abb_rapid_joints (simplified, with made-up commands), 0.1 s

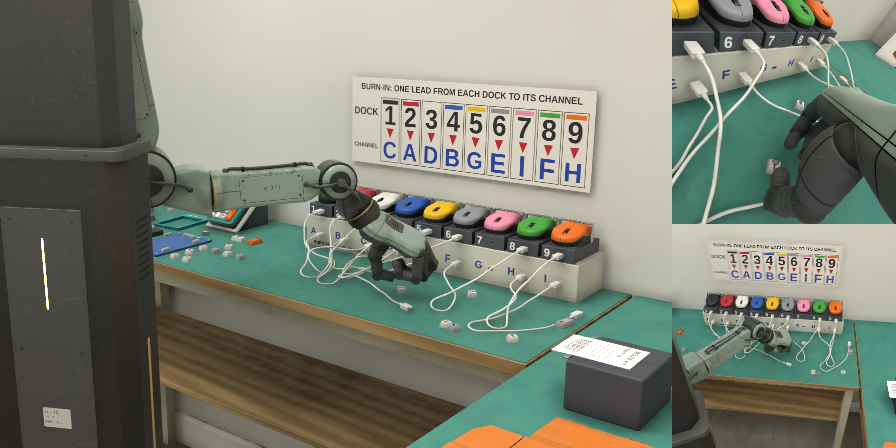R joints 63 1 92 -4 -53 30, 337 -461 22, 25 2 -97, 5 -100 -1, 15, tips 22 32 129, 23 80 130, 8 53 89, -13 49 80. Torso joints 735. Base. Camera -1298 -672 552, 95 20 -24, 21 -98 0
MoveAbsJ [63.1,0.7,91.5,-4.0,-53.3,30.0], v10, fine, tool0;
g_MoveTo 15.3;
Set_thumb [22.4,32.1,128.8];
Set_index [23.1,80.3,130.4];
Set_middle [8.3,52.9,89.0];
Set_ring [-13.5,48.5,79.7];
Set_torso [735.5];
Set_base [0.0,0.0,0.0];

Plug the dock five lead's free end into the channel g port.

MoveAbsJ [60.8,0.2,92.3,-12.2,-55.2,43.5], v400, fine, tool0;
g_MoveTo 15.6;
Set_thumb [22.5,32.2,128.8];
Set_middle [8.3,52.0,88.3];
Set_ring [-13.5,48.5,79.8];
